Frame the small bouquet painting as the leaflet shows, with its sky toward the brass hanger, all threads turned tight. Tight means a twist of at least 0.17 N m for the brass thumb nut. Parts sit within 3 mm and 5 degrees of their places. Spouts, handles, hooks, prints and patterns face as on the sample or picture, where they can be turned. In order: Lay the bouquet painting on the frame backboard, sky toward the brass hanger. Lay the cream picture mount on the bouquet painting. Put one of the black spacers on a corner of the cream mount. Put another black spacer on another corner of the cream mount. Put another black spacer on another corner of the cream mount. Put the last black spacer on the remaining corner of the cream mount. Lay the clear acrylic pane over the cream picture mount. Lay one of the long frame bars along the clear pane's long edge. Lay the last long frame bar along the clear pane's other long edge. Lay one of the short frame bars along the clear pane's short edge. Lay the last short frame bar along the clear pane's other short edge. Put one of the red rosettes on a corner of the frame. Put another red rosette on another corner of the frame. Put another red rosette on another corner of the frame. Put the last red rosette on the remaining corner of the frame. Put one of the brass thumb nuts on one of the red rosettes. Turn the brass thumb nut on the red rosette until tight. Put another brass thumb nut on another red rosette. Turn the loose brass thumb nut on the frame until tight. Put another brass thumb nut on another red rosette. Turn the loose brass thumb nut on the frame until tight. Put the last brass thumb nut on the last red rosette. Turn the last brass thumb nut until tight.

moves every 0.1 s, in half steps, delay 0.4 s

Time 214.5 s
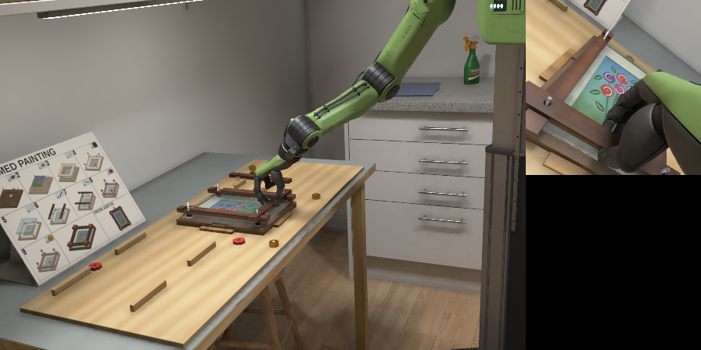C517 R494642651501600499411501546019t515528625i524562625m507562625r489544555e576570679

R499502502
R499502504
hold
R501502503
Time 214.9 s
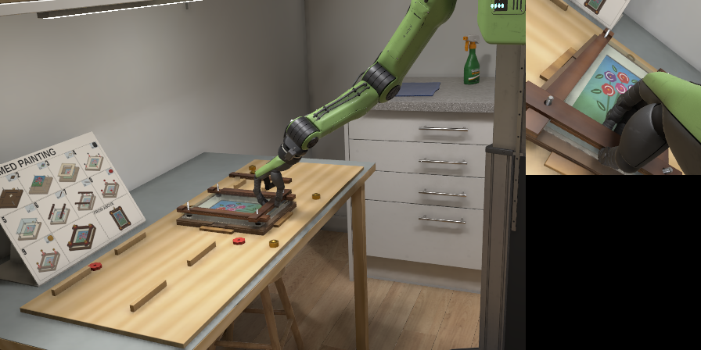C517 R494642651500600498411501545019t515528625i524562625m507562624r489544555e576570679

R503500499
hold
R502498497
R499500497
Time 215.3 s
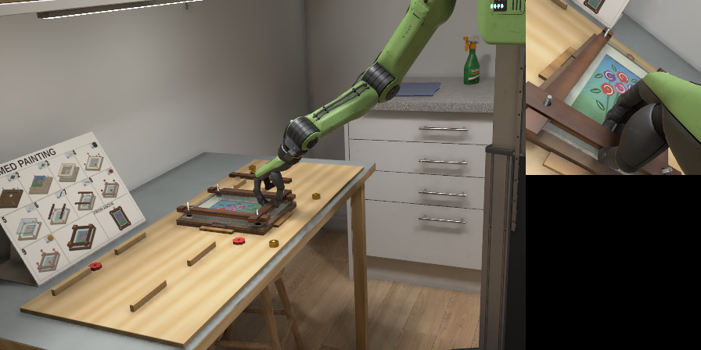C517 R494643652501600499411501546019t515528625i524562625m507562624r489544555e576570679

R498500496
R497500498500502500500
hold
R499500502
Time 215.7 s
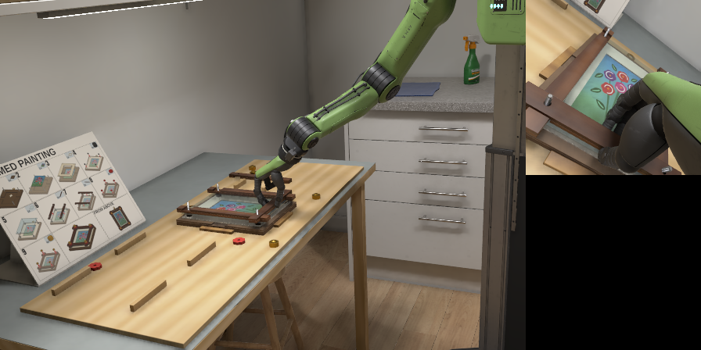C517 R494643651501600499411501545019t515528625i524562625m507562625r489544555e576570679

hold
R501500503
hold
R502500501
R503500499
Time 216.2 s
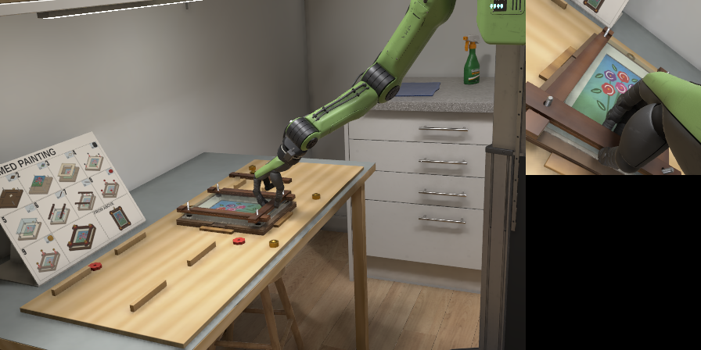C517 R494643651501600498411501546019t515528625i524562625m507562625r489544555e575570678

R501502498
R499506497
hold
R501502498500500500500
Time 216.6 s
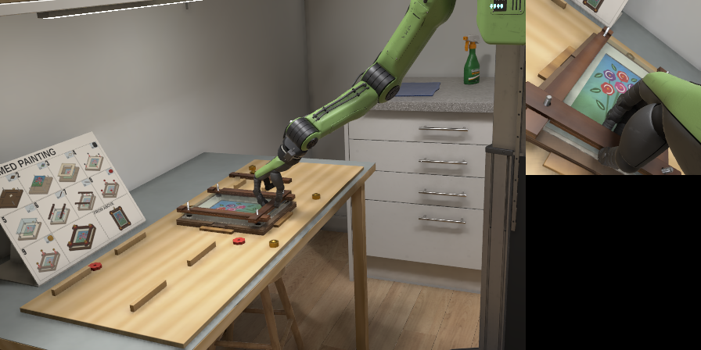C517 R494643652501600499411501546019t515528625i524562625m507562625r489544555e576570679

hold
hold
Rt501512497i499494498m499495498
Rt500504499i500498499m500498499
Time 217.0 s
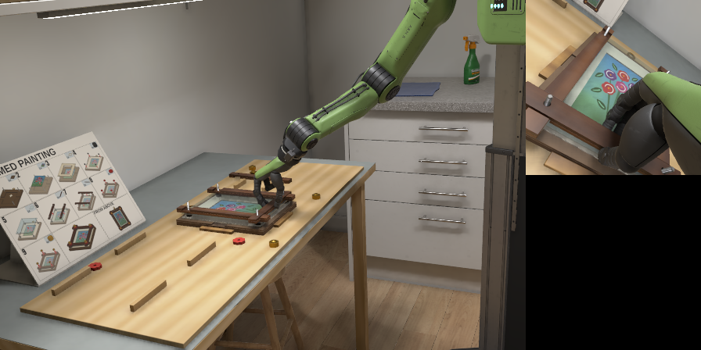C517 R494643651501600498411502546019t515528625i524562625m507562625r489544555e576570678

Rt500499500i500501500m500501500
Rt500498500i500502500m500502500
Rt500497500i500504500m500504500
Rt500496500i500505500m500505500
Rt500493499i500512500m500508500r500498504
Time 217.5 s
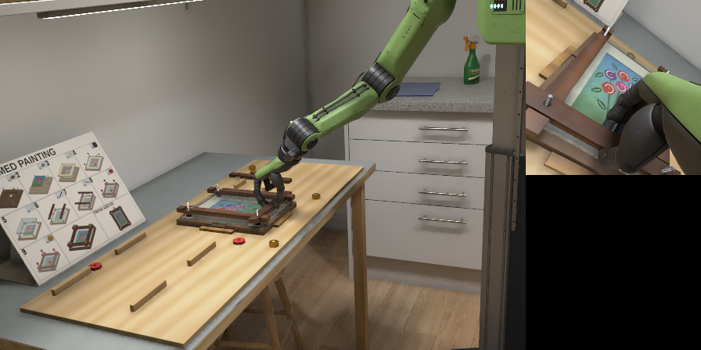C517 R494643651501600498411502546021t515526625i524562625m507563625r489544555e576570678

Rt500496500i500513501m500507501r500499505
R500502500i500512501r501497507
Ri500508500r501498507
R500500500r500499505
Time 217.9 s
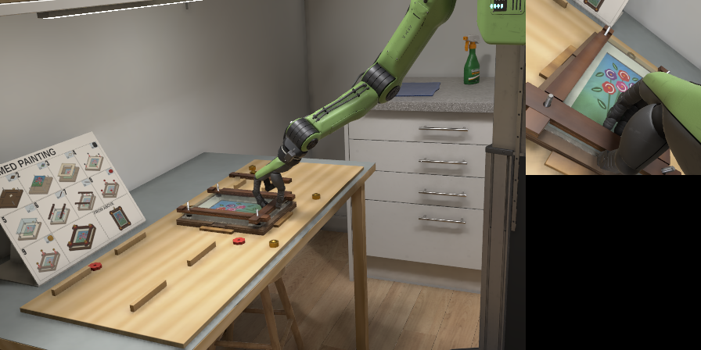C517 R494643651501600498411502546030t515522625i524566625m507568624r489543556e576570678

R500488500502500501500m500502501r500500503
R500474500i500497500m500502500
R500460500502502504500i500495501
R501454498504502505500r500500501
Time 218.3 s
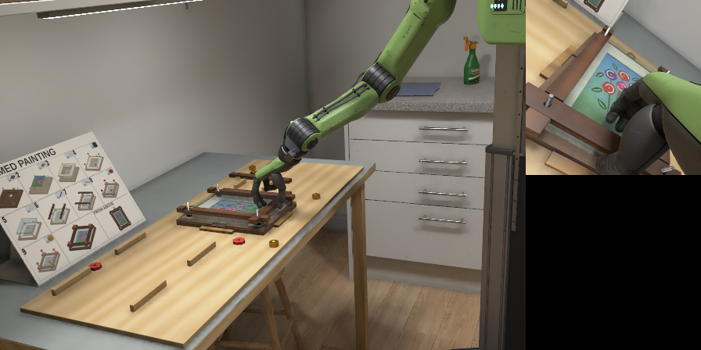C517 R494643651501600498411502546041t514520625i524578625m507572625r490540564e576570678

R501458498503502502500i500497500m500499500
R501468498503504502500
R501482498
hold
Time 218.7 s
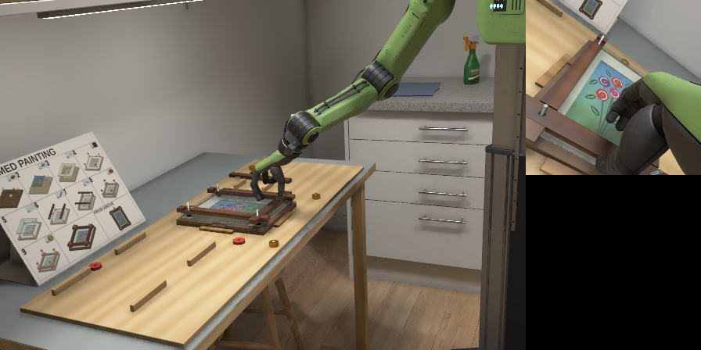C517 R494636651498600500412498547040t514520625i524575626m507574625r490541566e576569682

R500500500
hold
R499500502
R496500509500508500500
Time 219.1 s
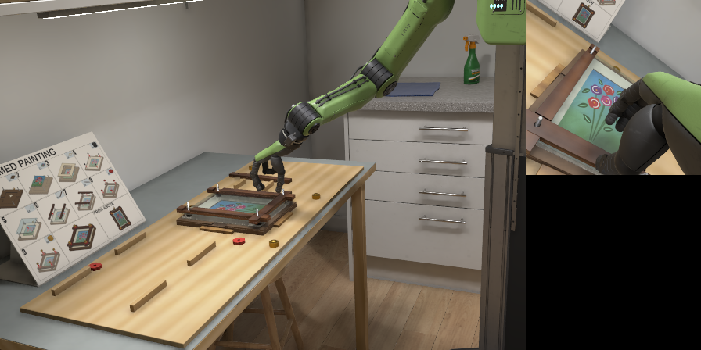C517 R494631651497600502413497548038t515520625i524573625m507573625r490541566e575568684

R493500517500518500500
R492498526501524498500
R493496534503530499500
R494496537502532501500
R497496537502532501500
R497494537502534501500
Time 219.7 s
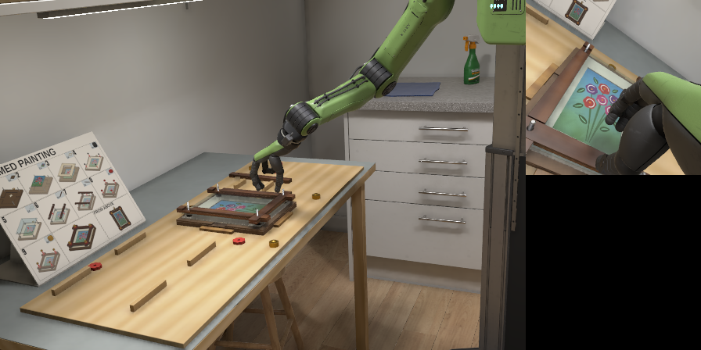C517 R493631654498600502417497556038t515520625i524573625m507573625r490541566e573567682

R498492538503534502500
R501490537503534502500
R502490536503534502500
R502490536505532503500
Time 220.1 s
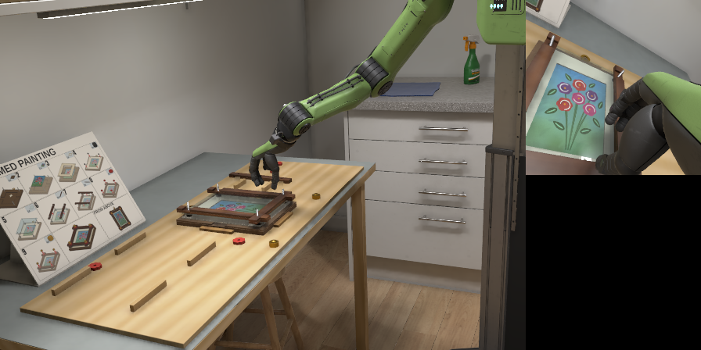C517 R492631662498600504433496574038t515520625i524573625m507573625r490541566e570566681

R502488536505532503500
R503486534505532503500
R506486533507532505500
R507486532507532505500
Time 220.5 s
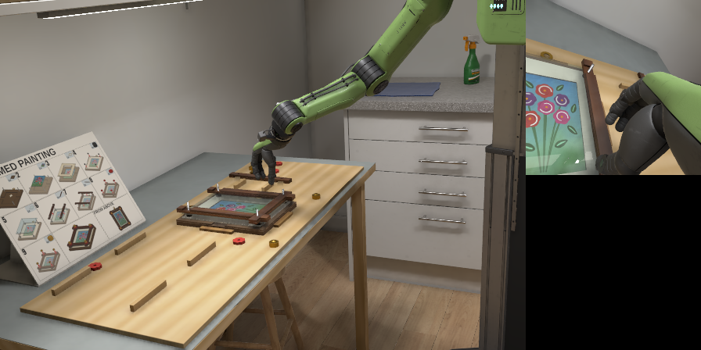C517 R492629670497600507454493588038t515520625i524573625m507573625r490541566e568565680

R508486527507530505500
R508488523506524502500
R507492517504518501500
R503494509503510502500
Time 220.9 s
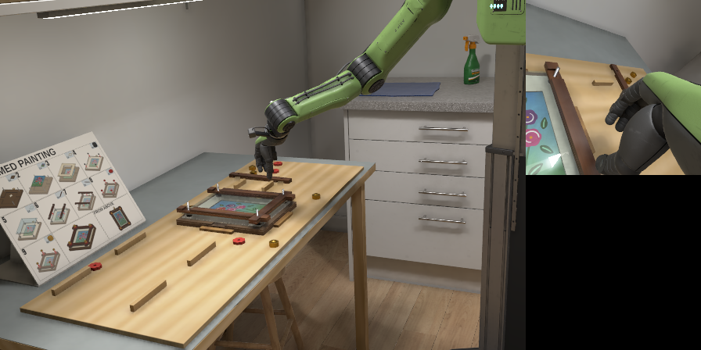C517 R492626677496599512477488596038t515520625i524573625m507573625r490541566e565563678

hold
R502500501500500500500
hold
B500500499
